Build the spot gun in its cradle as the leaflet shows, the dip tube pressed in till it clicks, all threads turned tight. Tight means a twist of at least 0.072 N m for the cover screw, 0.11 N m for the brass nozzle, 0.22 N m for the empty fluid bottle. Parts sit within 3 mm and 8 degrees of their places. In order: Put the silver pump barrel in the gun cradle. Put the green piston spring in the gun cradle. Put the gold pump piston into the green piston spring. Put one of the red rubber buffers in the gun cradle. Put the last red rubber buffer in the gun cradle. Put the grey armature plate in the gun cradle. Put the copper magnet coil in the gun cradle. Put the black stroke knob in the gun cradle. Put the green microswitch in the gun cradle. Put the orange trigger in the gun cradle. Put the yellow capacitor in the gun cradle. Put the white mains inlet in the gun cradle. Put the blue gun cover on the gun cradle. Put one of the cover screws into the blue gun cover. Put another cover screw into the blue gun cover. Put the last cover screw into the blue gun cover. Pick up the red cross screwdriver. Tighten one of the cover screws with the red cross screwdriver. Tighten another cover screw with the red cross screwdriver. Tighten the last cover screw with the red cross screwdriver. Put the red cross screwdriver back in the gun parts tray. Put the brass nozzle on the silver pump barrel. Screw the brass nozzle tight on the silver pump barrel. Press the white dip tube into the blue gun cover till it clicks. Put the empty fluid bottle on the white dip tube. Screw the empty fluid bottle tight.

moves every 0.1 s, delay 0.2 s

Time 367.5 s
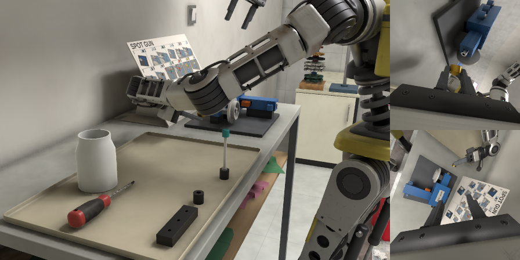C518 R530515574460590485414457473054e611491617 L506580543584542535537409519025e505545466

L509505509513512501500
L506504505508507501500
L504503503505504500500
hold
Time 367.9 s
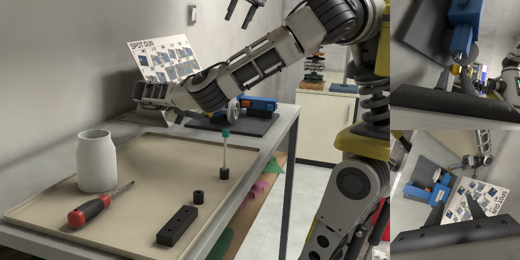C518 R530515574460590484414457473054e611491617 L512581548590536524539409488025e507548479

L500501501501501500500
hold
hold
hold
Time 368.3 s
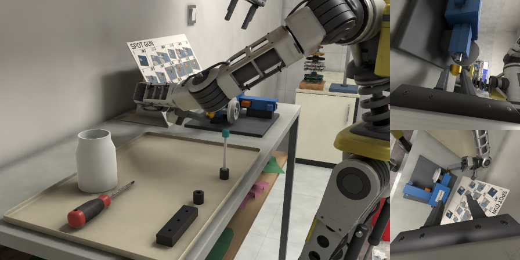C518 R530515574460590484414457473054e611491617 L512582548591535523539409483025e507548481

Le496495498
Le492489498
L500499500e491488498
Le491487498
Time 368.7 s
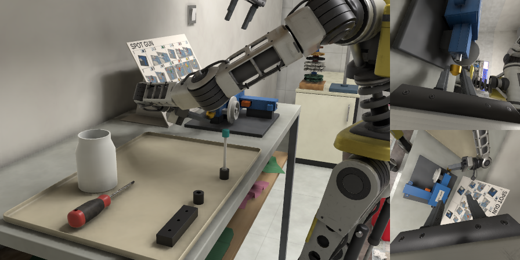C518 R530515574460590484414457473054e611491617 L512582548591535523539409483025e507547481

Le492488499
Le493488500
Le493487501
Le493486502
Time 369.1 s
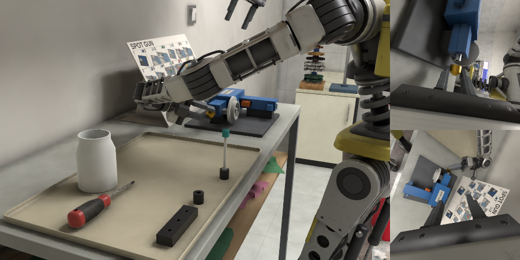C518 R530515574460590484414457473054e611491617 L512582548591535523539409483025e503541480

Le494487503
Le494487504
Le494486505
Le495487505
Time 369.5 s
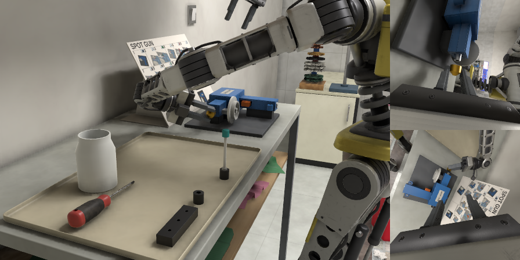C518 R530515574460590484414457473054e611491617 L512582548591535523539409483025e500535481

hold
hold
L501499502497499501500
L501498504493497503500
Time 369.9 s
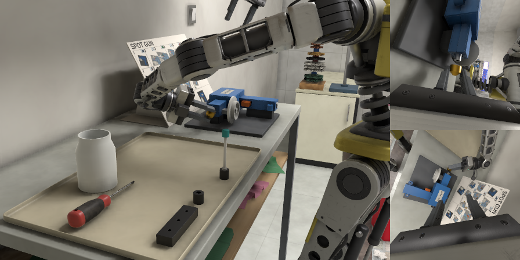C518 R530515574460590484414457473054e611491617 L512582548591535523539409483025e499530483

L500497505492496504500e499498492
L500497505492496503500e500502494
L501498504e501502497
L501499503e501503500
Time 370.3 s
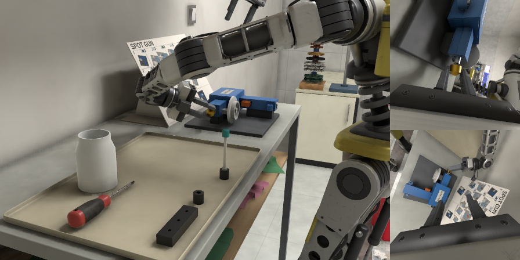C518 R530515574460590484414457473054e611491617 L512581550588541523543410494025e498529481

L502500503500500500500e501504501
L501500504e503504500
L501501503
L500502502
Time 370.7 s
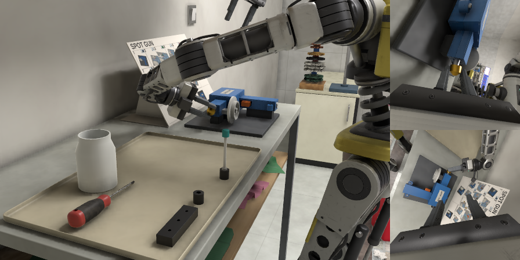C518 R530515574460590484414457473054e611491616 L513581552588542523544410497025e498531481

L500502502
L500502502
L499502501504501499500
L500501501507503497500
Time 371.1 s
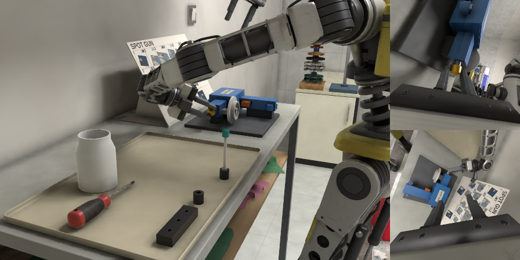C518 R530515574460590484414457473054e611491617 L513581552588542523544410497025e499532481

L500501501508504496500
L500501500508504497500
L500500500505502498500
hold
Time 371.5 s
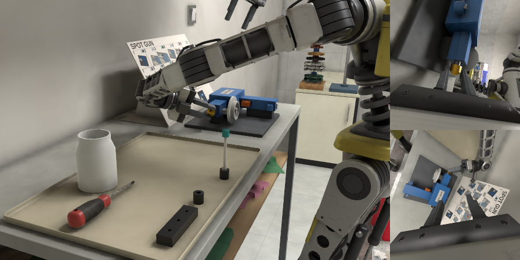C518 R530515574460590484414457473054e611491617 L513582552591535523539409485025e500534484

hold
L501499502
L501500503501501501500
L501500503503500507500
L501500503506500515500
